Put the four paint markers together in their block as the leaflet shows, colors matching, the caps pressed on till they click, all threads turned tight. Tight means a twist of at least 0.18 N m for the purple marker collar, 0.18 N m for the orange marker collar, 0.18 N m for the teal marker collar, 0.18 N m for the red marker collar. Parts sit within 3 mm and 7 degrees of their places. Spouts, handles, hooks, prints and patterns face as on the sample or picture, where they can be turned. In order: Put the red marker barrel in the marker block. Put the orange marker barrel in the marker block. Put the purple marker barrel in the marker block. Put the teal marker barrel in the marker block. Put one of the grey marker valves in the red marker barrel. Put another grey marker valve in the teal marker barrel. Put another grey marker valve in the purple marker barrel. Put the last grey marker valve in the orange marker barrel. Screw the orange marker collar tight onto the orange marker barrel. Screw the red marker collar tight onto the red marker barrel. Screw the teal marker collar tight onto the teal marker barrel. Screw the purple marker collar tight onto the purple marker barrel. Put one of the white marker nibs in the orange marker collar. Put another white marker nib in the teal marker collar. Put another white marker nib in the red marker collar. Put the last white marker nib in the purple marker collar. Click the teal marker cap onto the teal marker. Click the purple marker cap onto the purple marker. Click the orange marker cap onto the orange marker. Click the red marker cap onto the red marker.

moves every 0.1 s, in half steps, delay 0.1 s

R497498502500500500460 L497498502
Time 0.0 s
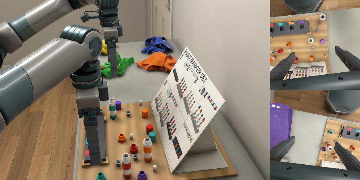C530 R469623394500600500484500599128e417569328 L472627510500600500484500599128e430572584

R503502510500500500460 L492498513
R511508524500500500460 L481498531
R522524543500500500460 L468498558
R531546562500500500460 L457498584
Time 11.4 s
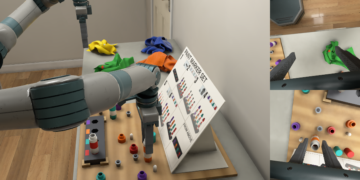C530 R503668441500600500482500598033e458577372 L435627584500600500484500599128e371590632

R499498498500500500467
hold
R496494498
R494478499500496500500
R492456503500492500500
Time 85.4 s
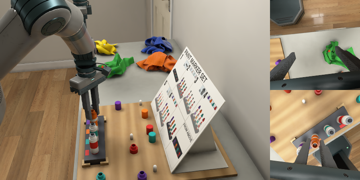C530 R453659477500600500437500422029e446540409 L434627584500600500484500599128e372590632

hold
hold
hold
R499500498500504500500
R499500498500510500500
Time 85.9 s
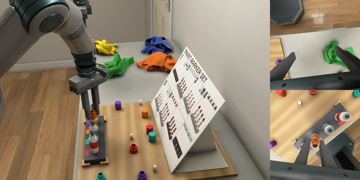C530 R453659477500600500431500427029e445539410 L435627584500600500484500599128e372590632

R499500498500544500500e484482522
R499500498500576500515
R499500498500576500500
hold
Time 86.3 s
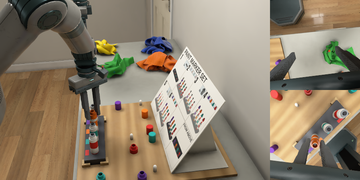C530 R453660477500600500420500440044e443537412 L435627584500600500484500599128e372590632

hold
R499498496502500499500
R499498496500456500500
R498494497500414500500
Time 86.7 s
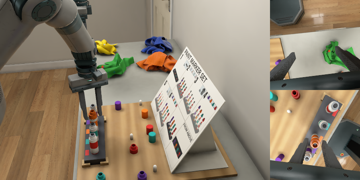C530 R453660477500600500409500458044e440535415 L435627584500600500484500599128e372590632

R499478498500402500500
R504462495500414500500
R524454482502432499500
R547462466500442500500
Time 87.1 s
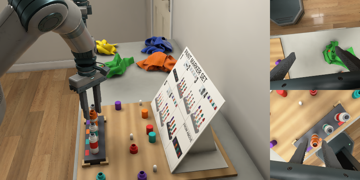C530 R453657477500600500436500423044e444539409 L435627584500600500484500599128e372590632

R575484450500446500500
R594510436500448500500
R603530431500448500500
R604542429500448500500
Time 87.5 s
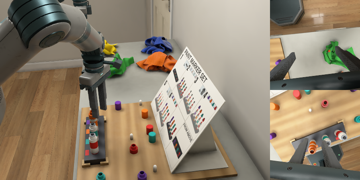C530 R463653471500600500462500407044e448545397 L434627584500600500484500599128e372590632

R602550430499448498500
R599554432500448497500e541594440
R589558439500448497500e538596447
R575560447500448497500
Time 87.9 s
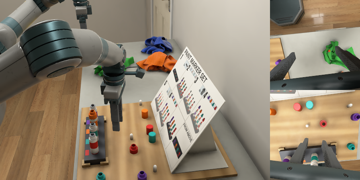C530 R481662459499600500493500400044e456561384 L434627585500600500484500599128e371590632

R555556460499448498500
R534546475499450498500
R518530487500464500500
hold
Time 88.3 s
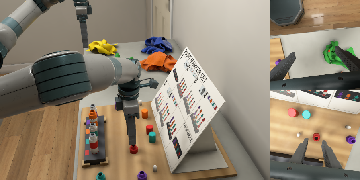C530 R489670453500600500518500402044e459569381 L435627584500600500484500599128e371590632

hold
hold
hold
hold
R498516497
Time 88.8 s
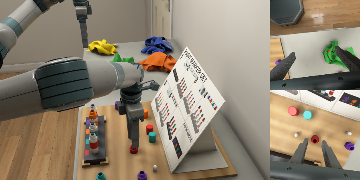C530 R490672453499600500527500404044e459571380 L435627584500600500484500599128e371590632

R498532497
R496548498
R499550498
R497540500
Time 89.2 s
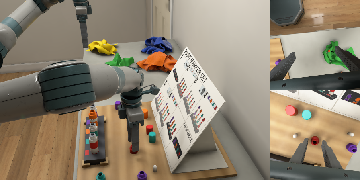C530 R490678453499600500526500404044e461575381 L435627584500600500484500599128e372590632

R499526498
hold
hold
hold
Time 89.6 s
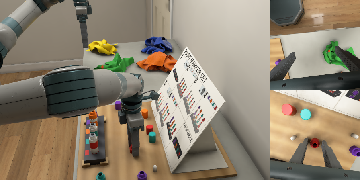C530 R490681453500600500526500404044e462577381 L435627584500600500484500599128e372590632

R499500498500500500460
R499500498500500500460
R499500498500500500471
hold
R497496500502496499500
R496484498502484499500
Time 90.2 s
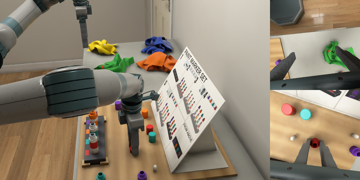C530 R490681453499600500526500404029e462577382 L435627584500600500484500599128e372590632

R493468498500470500500
R484448495500458500500e488476491
R470434493500452500500
R453426490500450500500
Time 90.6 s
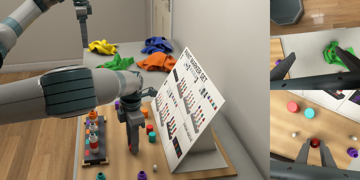C530 R489677453500600500541500409029e460574380 L435627584500600500484500599128e371590632

R439424488500450500500
R431426487500450500500
R424428484500452500500
R421432484500452500500
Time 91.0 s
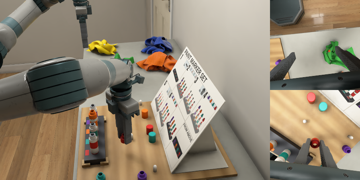C530 R480665451501600500564500423029e455568374 L434627584500600500484500599128e371590633

R418434483498450501500
R414438484498450501500e469468471
R414444484498450501500e470470473
R417462484500450503500e477480475
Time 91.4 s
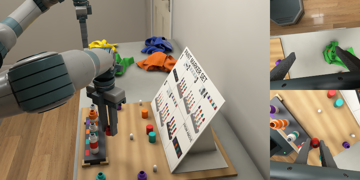C530 R469656449501600500580499440029e451564370 L435627584500600500484500599128e372590632

R427482485500450503500
R449504488501450502500
R471518494500454500500
R488518497500466500500
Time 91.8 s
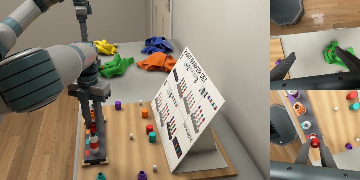C530 R458652447500600500593500464028e448561366 L434627584500600500484500599128e372590632

hold
hold
hold
hold
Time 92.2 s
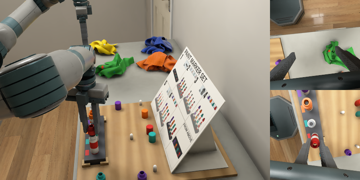C530 R457654447500600500598500478028e449564366 L435627584500600500484500599128e372590632

hold
R499506498
R498512497
R498516497
R498516497
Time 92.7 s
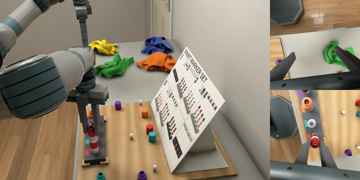C530 R456655447500600500598500478028e449564366 L435627584500600500484500599128e372590632

R499514498
R499514498
hold
hold
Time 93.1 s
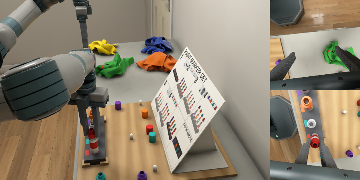C530 R456657447500600500598500478028e450565366 L434627584500600500484500599128e372590632

hold
R499506498500540500500e499492506
R499506498500580500500
R499506498500614500500e493474510
R498506497502628499500
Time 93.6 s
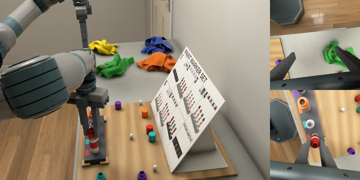C530 R456658447500600500593500464028e450564366 L434627584500600500484500599128e372590632

R498504497502634499500e488468514
R498504497502636499500
R499504498500636500500e489464518
R499504498500636500500
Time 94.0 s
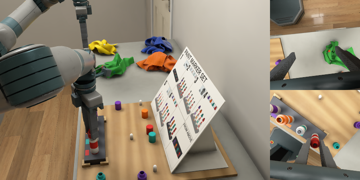C530 R456658447500600500549500413028e448559368 L434627584500600500484500599128e372590632

R499504498500636500500
R498504497500636500500e498490507
R498504497502636499500
R498504497502636499500
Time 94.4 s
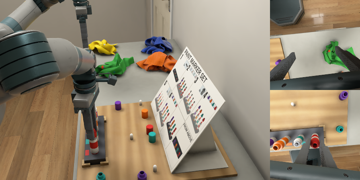C530 R456658447500600500470500405028e446554371 L434627585500600500484500599128e372590632

R498504497500636500500
R499504498500632500500e487464527
R499504498500612500500
R499504498500586500511
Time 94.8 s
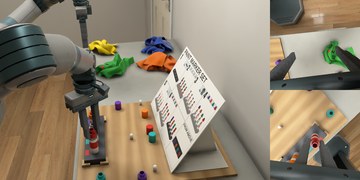C530 R456658447500600500420500441028e445551372 L434627584500600500484500599128e372590632

R499504496500552500500
hold
hold
R498498497500496500500
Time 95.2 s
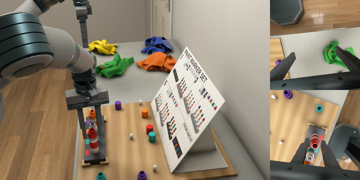C530 R457658447500600500404500474039e443548375 L435627585500600500484500599128e372590632

R497498500500456500500
R497498500500412500500
R499498498500376500500e519542476
R500498497500358500500
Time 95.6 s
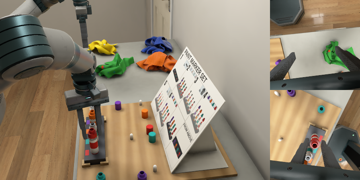C530 R456658447500600500413500451039e445551373 L434627585500600500484500599128e372590632

R499500498500352500500e521546475
R499500498500350500500
R499500498500348500500e519544479
R499500498500348500500
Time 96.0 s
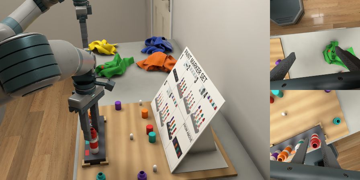C530 R456658447500600500464500407039e447556370 L435627584500600500484500599128e372590632

R499498498500348500500e515540484
R499498498500348500500
R498498497500348500500e513536488
R498500497500348500500
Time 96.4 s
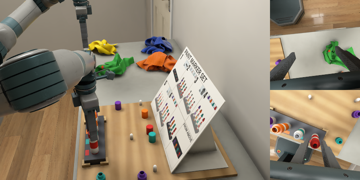C530 R457658447500600500553500415039e450564367 L435627584500600500484500599128e372590632

R498500497500348500500
R499500498500348500500e513536491
R499498498500348500500
R499498498500348500500e510530493
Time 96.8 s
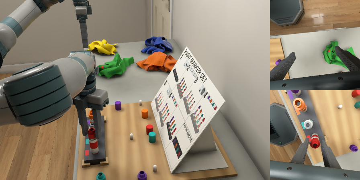C530 R456658447500600500596500471039e451568365 L435627584500600500484500599128e372590633

R499498498500348500500
R499500498500348500500
R499500498500348500500e510530497
R499500498500348500500
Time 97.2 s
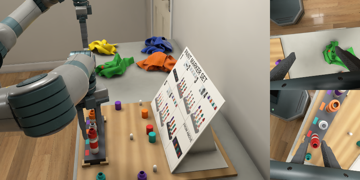C530 R456658447500600500587500550039e453573363 L435627584500600500484500599128e372590633

R499498498500348500500
R497500500500350500500e510530500
R499498498499350498500
R497498500499348498500e508524501
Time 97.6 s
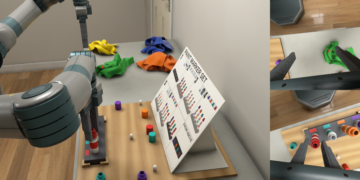C530 R457658447500600500523500597039e454578363 L435627584500600500484500599128e371590633

R498498497499348498500
R498500497500348500500e506524498
R498500497500348500500
R499498498500354500500
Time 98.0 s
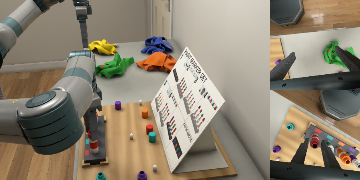C530 R456658447500600500445500583039e455582362 L435627584500600500484500599128e372590632

R499498498500378500500e506518501
R499496498499410498500
R499496498499446498500
hold
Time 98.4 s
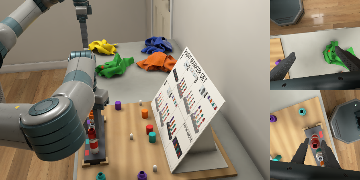C530 R457658447500600500404500529039e456585362 L435627584500600500484500599128e372590632

hold
R499498498500496500461
hold
hold
